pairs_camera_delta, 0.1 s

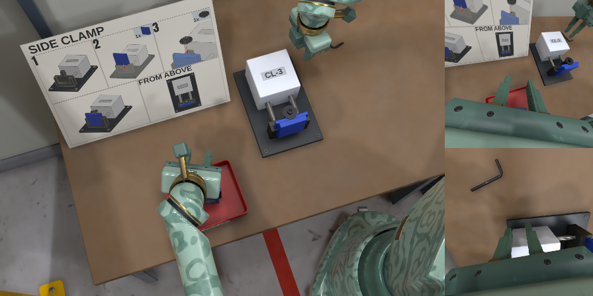R 199 -237 1305, 1 31 95, 42 86 -29, 26. L -51 17 1121, 9 -46 88, 99 11 -4, 30. Base. Camera 1273, 0 -31 -95

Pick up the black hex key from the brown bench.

R: position x=+15 y=-27 z=+19 rotation rx=-0.1 ry=-8.5 rz=-24.6 | L: position x=+0 y=+0 z=+0 | base forward=+0 left=+0 turn_left=+0.0
